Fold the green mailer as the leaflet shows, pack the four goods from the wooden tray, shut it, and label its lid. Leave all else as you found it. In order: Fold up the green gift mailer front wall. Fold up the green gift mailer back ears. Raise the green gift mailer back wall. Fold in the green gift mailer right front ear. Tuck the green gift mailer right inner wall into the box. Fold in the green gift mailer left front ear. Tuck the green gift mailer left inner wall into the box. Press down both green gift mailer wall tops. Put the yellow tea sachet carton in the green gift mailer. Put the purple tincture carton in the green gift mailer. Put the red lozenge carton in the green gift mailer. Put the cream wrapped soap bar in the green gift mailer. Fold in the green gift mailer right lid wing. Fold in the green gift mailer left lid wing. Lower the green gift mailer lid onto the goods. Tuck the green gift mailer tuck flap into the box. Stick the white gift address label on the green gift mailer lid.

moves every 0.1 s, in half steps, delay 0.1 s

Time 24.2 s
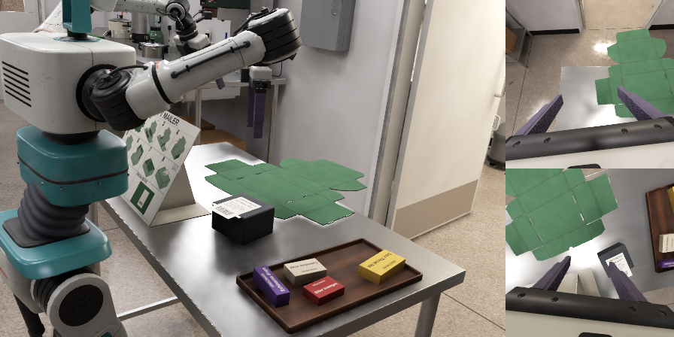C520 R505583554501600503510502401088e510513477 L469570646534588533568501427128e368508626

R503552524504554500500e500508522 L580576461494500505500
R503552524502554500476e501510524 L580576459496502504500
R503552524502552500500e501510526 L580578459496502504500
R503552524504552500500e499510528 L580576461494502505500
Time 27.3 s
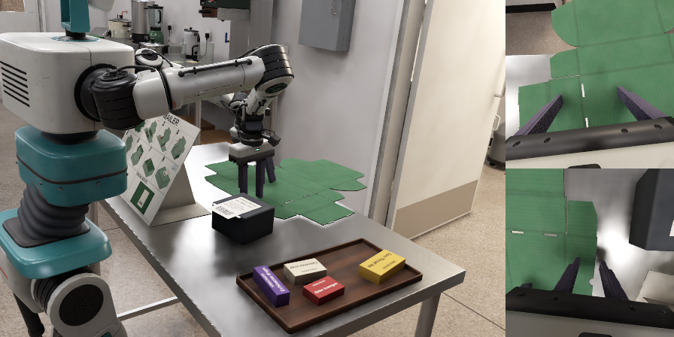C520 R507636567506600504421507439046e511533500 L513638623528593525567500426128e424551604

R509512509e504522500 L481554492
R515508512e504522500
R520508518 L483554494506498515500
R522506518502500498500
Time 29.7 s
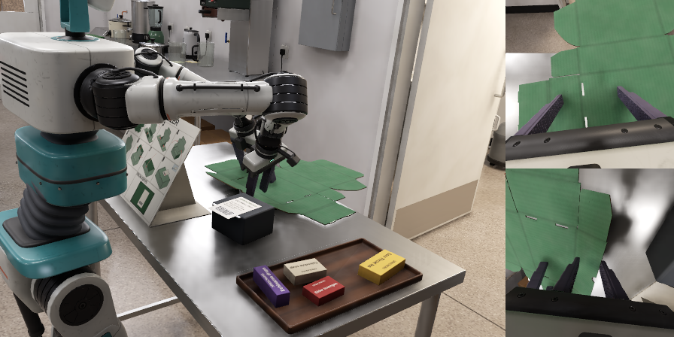C520 R510633571488589543431524432047e518542474 L513638623528592528569500428127e424550604

R540470536492504503500
R549480543488510501500
R553486544484510502500
R553490544484510504500
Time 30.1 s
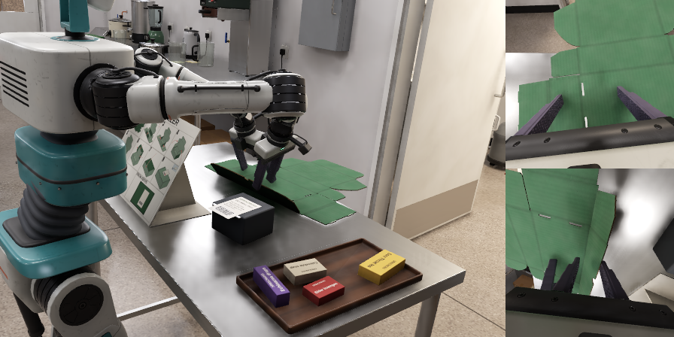C520 R515627575485591539430518430047e518542480 L513638623528592528570500428127e424550603

R549498543485508508500
R543506539487502512500
R540518538
R543530539
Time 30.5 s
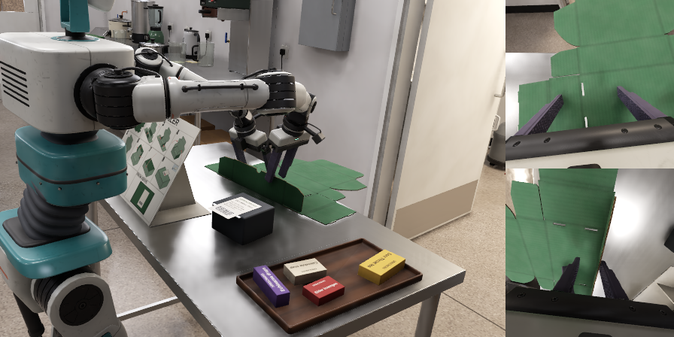C520 R525625584480594527426504433046e514545497 L513638623528592528570500428127e424550603

R538542534
R529552527
R522556518
R518564514
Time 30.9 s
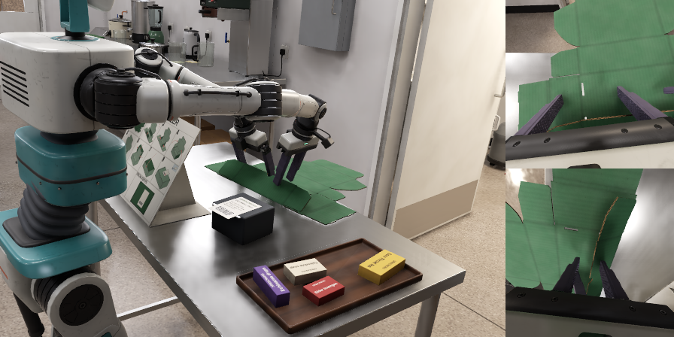C520 R531630589479594527426503433047e508552509 L513638623528592528570500428127e424550603

R515566512
hold
R513560509502502496500
R511550509
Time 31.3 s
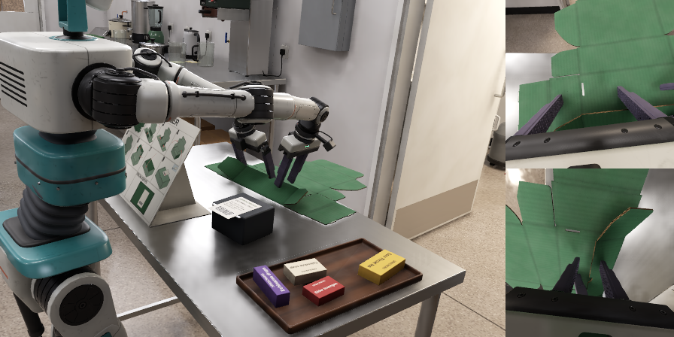C520 R532631590478594527426502433047e505555514 L513638623529591528570500428127e424551603

R507512505
R506468501
R520432498
R532418496504498496500 L483552496504504516500
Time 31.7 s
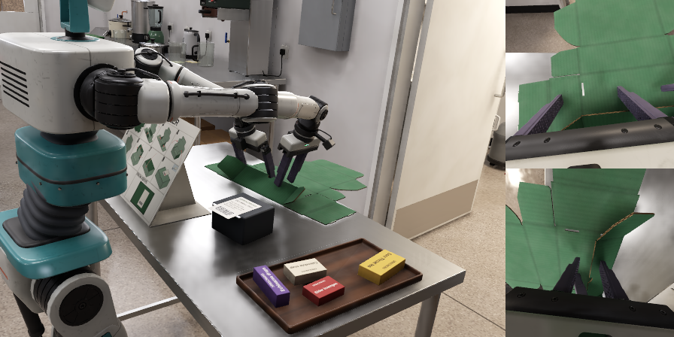C520 R531631590478594526426501433046e507552510 L513638623528592528570500428127e424550604

R530450497501486490500 L490538499499506512500
R522486500498474484500 L496522504495508507500
R516502500498468480500 L485518508
R514502500498468480500 L468518516
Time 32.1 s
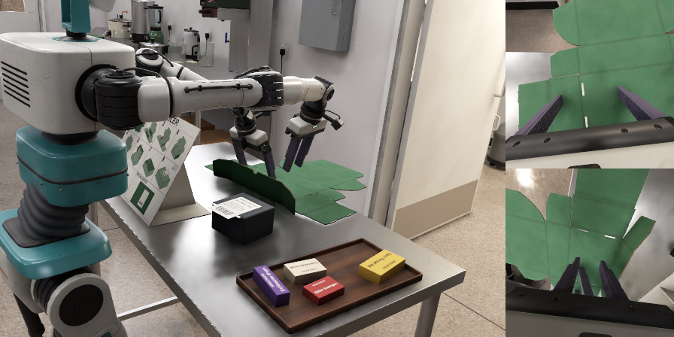C520 R536617588482595526431507428046e508545509 L513638623527593526569500428128e424551604

R514502500498468480500 L438518525500504502500
R512502501498468478500 L415518532
R512502501498470478500e502482496 L403518533e437464562
R514502498498470480500e502482496 L407518531496500504500e436476554
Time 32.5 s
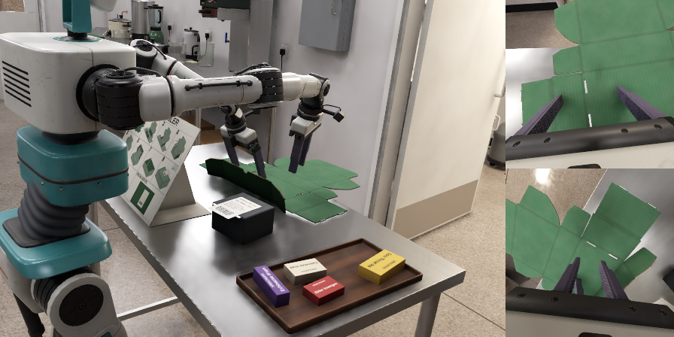C520 R540617588491597521452515413046e508543509 L505638626528593525567500426128e415544614

R514500500498468480500 L424518523e445496545
R512502501498470482500 L445518516e461508531
R508502501499482488500 L467518510
hold
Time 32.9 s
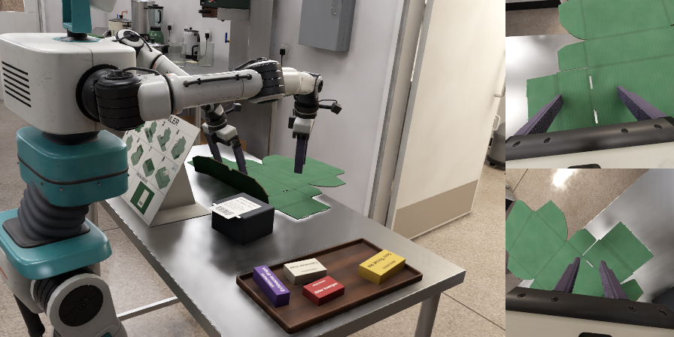C520 R543617588503598519480519404046e508540509 L489638632528593525566500425128e404540623

R500502502
hold
hold
hold
R498502500
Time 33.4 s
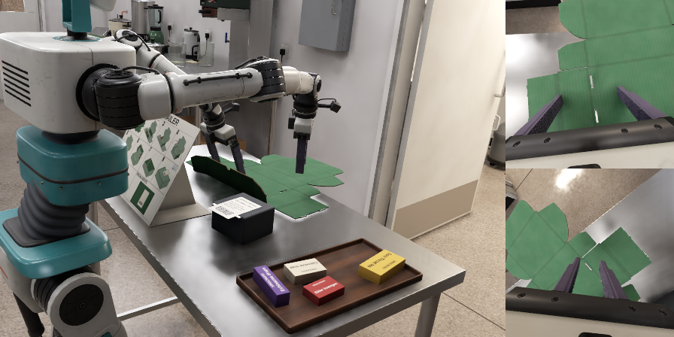C520 R543617588504598519483519403046e508539508 L488638632528593524566500425128e403540624

hold
hold
R500502502
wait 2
L494518503
hold
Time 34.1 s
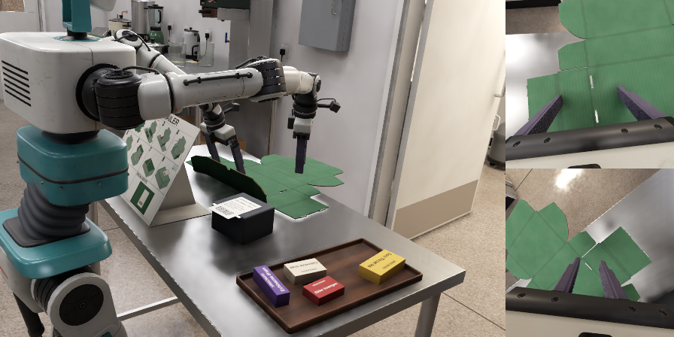C520 R543617588504598519482519403046e508539508 L488638632528593524566500425128e403540624

L482518504
L467516508
L453518509
L453518509
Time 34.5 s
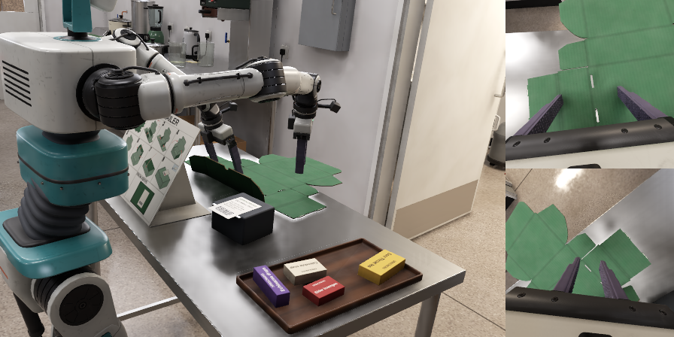C520 R543617588504598519482519403046e508539508 L486638632528593524566500425128e401539625

L466518506
hold
hold
hold
R514508496497476490500 L491478509498498502460
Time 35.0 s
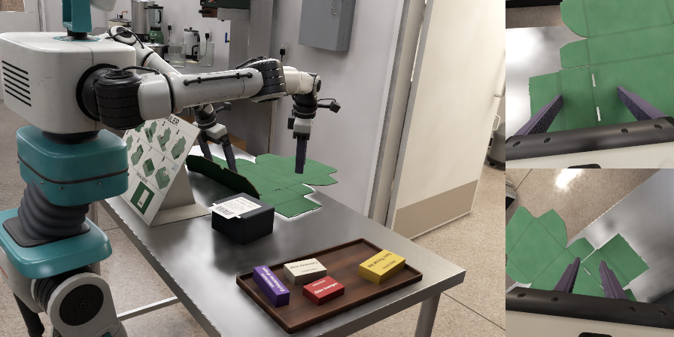C520 R543617588504598519482519403046e508539508 L481638633528593525566500425128e398538627

R529514491496452480500 L494444521500500502460
R535514486495444476500 L507436543500500500460
R535512486493446475500 L505460564498500502500
R533516490493446475500 L503484582
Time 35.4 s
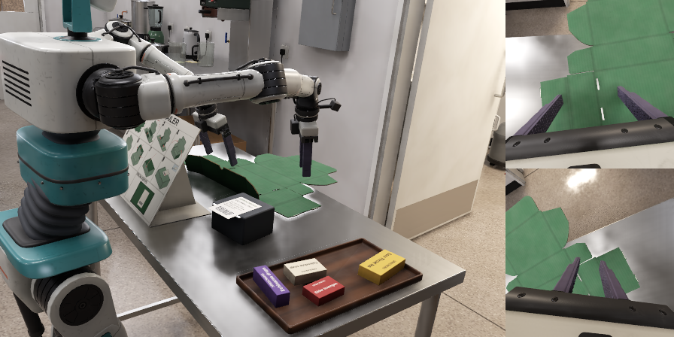C520 R547619586511598518513517402046e509540507 L480629638527593525566500425128e394534628

R533516490493444477500 L500498593498500502460
R535518488493444477500 L498506591498498504460
R531528488491450477500 L499514583500498504460
R521556492490468481500 L500532568505498507460
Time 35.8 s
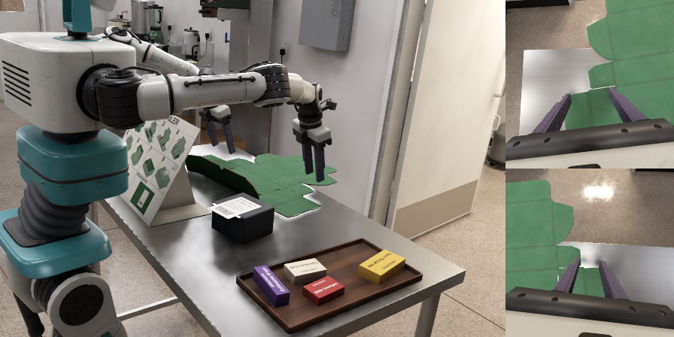C520 R554622584520596519549507413046e511541503 L481627655525594523566500425088e394539629

R510574497490488485500 L500542552509498509463
R502552500 L499530528
R500516500498500498500
hold
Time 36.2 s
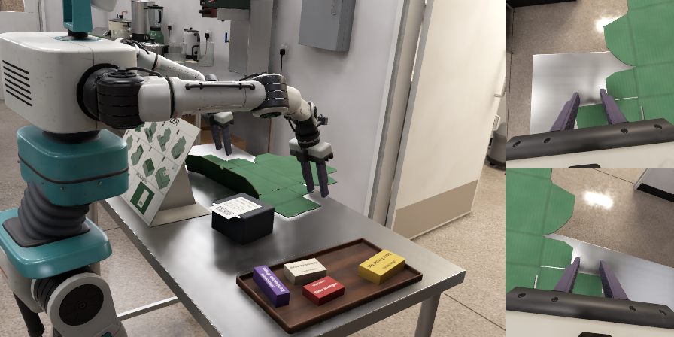C520 R558635582528594517566494425046e510547505 L481634669520595526567506426048e400547626

hold
hold
hold
hold
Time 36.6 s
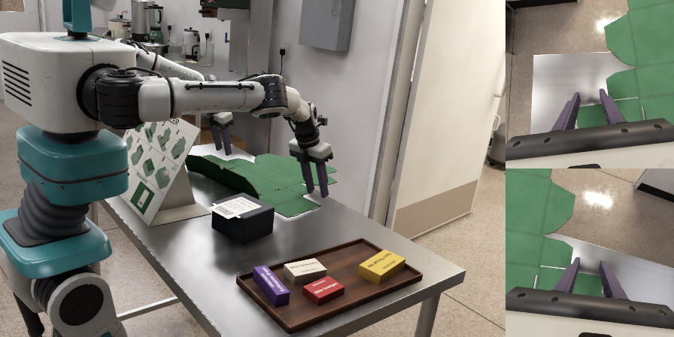C520 R558635582528595517566494425046e510547506 L480634669520594527567507426046e400547626

hold
hold
R502500498
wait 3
R494510505500500498500 L502512498502500502500
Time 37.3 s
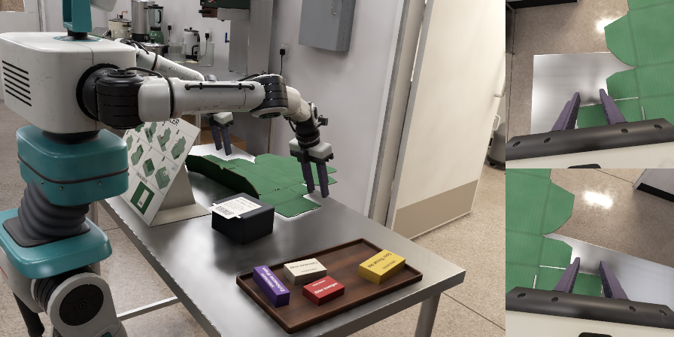C520 R558634582528594517566494425046e510547505 L481634669520594527567507426046e400547626

R493520507498502496500 L504522496
R493522507496502496500 L506522495502500504500
R494514505 L506512495502500504500
R493506505498500498500 L507506491502500502500
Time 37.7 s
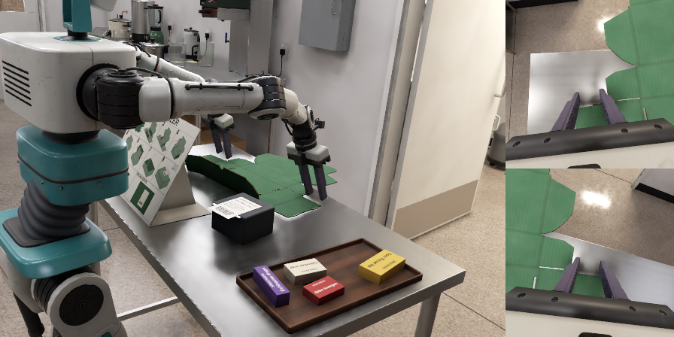C520 R557638583530594515565491425046e509549508 L481638668518594528567509427046e402549625

R491504509 L509504489
R487504513 L512504485
R488502515 L514502484
R489500513 L513498487
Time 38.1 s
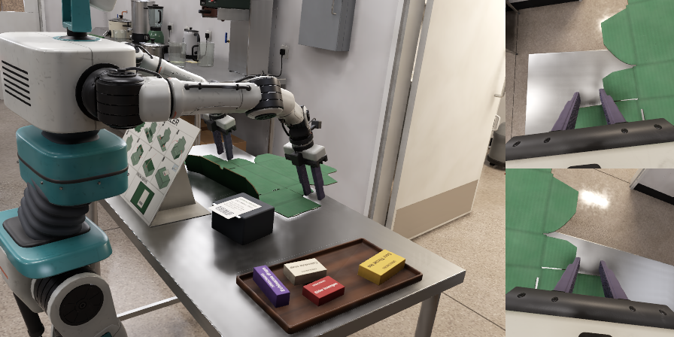C520 R556638584531594514565489425044e508549510 L482638667517594529568511427045e404549624

R489494511 L511494489
R489488511 L509488489
R489482511 L509482489
R485478514 L512478485
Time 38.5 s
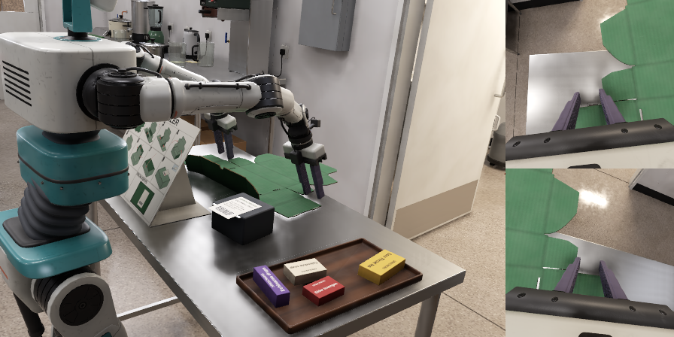C520 R556637584532594512564488425044e507548510 L483637666516594530568512427044e404548623

R484474518504498504500 L516476482
R482474520507498505500 L518474480493502495500
R480476522509498509500 L520476480491502491500
R479480525513496513500 L522480477489504489500
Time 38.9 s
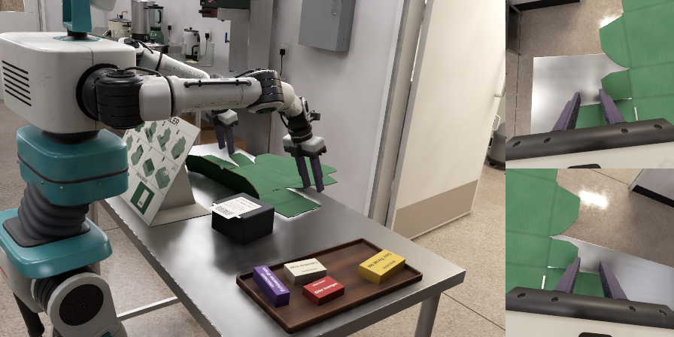C520 R555631586532594513565489425044e508545510 L483631665517594530568511427044e404545624

R475484527516496514500 L525484473484504486500
R471488531516496514500 L529488469484504486500
R468494538516496514500 L534494464485504488500
R463504542511496511500 L539504457487504491500
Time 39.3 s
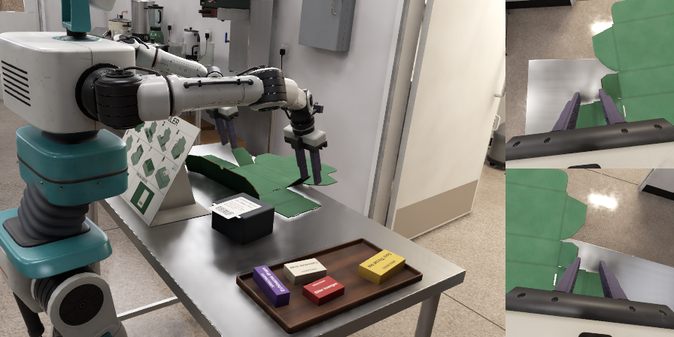C520 R552626589524594522566501425044e510544506 L486626662525594522567500426044e401543626

R468506540505498506500 L536508462493502495500
R464500540 L536502462
R464506538 L534506462
R466514538 L534514462
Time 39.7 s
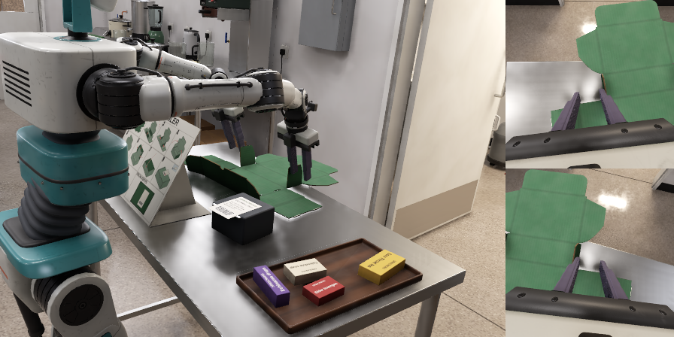C520 R544627598519594527567508427045e507546510 L494627653529594516565492425046e404545623

R468522536 L532522464
R470530534 L529532469
R475538527 L525540473
R484544518 L518544482
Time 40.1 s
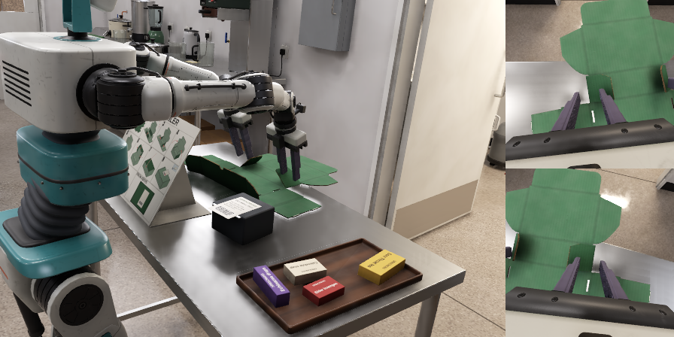C520 R538630605519594527567508427045e502549518 L501630646529594516565492425046e411548618

R491540511 L511540489
R496524504 L504524496
hold
R496518502
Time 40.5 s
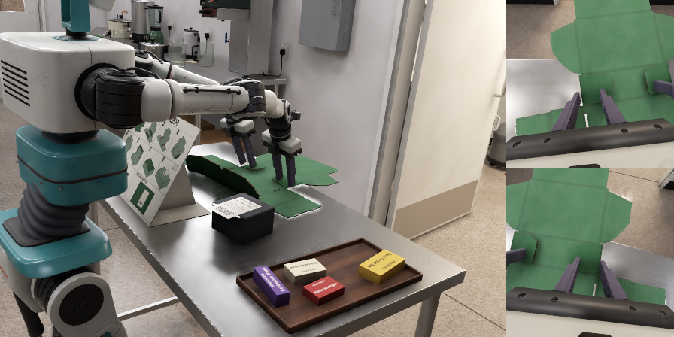C520 R535637608519594528567508427045e499553521 L504637643530594516565492425045e414553615

hold
R498512500498500500481 L500512498500500502473
R505484493500500498500e513474487 L496482502500502500500e493472511
R514448484502502498500 L491446509502502500500
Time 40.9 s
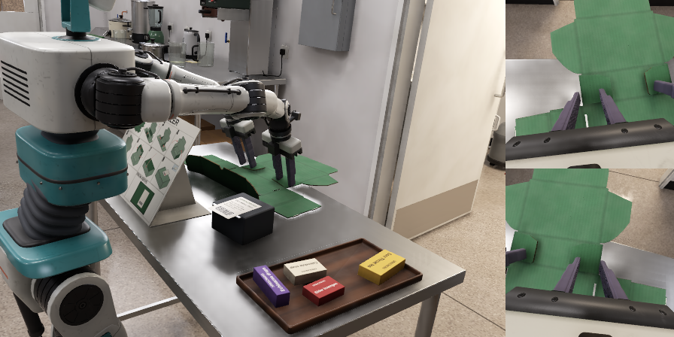C520 R535637608519594528567509427045e500553521 L504637643530594516565492425045e414553616

R518412480502502498500 L490412515
R504408481498500500500 L489410513
R467446480489500507500 L500444514502500498500
R430488472479500514500 L508482517506500495500
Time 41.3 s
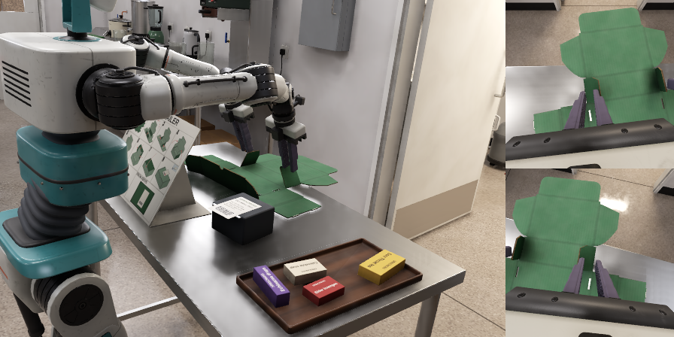C520 R537622605520594529567508426026e505542515 L502622645531594517565492424018e410542619

R412506468474500517500 L512498519507500495500
R410504466474500517500 L512496519507498495500
R412510466476500519500 L512498519507498495500
R420522467478500517500 L512498519509500495500
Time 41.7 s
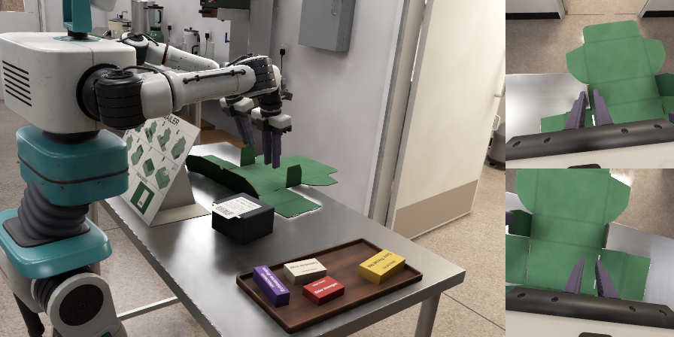C520 R522620599511598515566504425026e503539517 L504619649534592521565493424018e409541619

R445550478483500512500 L512498519509500495500
R473568489491500505500 L512498517507500493500
R489550495496500502500e491518511 L507500511
Re496502504
